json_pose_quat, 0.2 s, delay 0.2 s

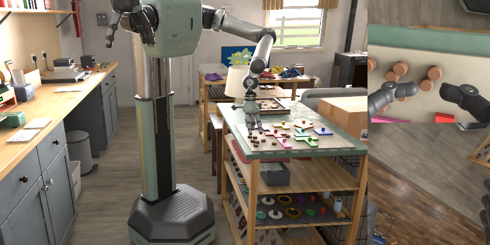R 430 -507 1294, 0 0 -100, 0 100 0, 126, tips 0 -75 145, 23 74 147, 0 74 147, -23 74 147. L 477 119 831, 11 -9 -99, -75 65 -14, 23, tips 0 21 129, 23 -98 133, 0 -20 131, -23 -102 130. Base. Camera 1276 -1068 1365, -69 64 -33, 69 73 -2
{"right": {"position": [0.430, -0.507, 1.294], "rotation": [0.001, 0.000, -1.000, -0.001], "gripper": 0.126, "thumb": [0.000, -0.075, 0.145], "index": [0.023, 0.074, 0.147], "middle": [0.000, 0.074, 0.147], "ring": [-0.023, 0.074, 0.147]}, "left": {"position": [0.477, 0.119, 0.831], "rotation": [0.030, -0.416, 0.907, -0.062], "gripper": 0.023, "thumb": [0.000, 0.021, 0.129], "index": [0.023, -0.098, 0.133], "middle": [0.000, -0.020, 0.131], "ring": [-0.023, -0.102, 0.130]}, "base": [0.000, 0.000, 0.000]}

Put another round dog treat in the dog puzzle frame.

{"left": {"position": [0.477, 0.119, 0.821], "rotation": [0.030, -0.415, 0.907, -0.062], "gripper": 0.024, "thumb": [0.000, 0.022, 0.129], "index": [0.023, -0.102, 0.130]}}
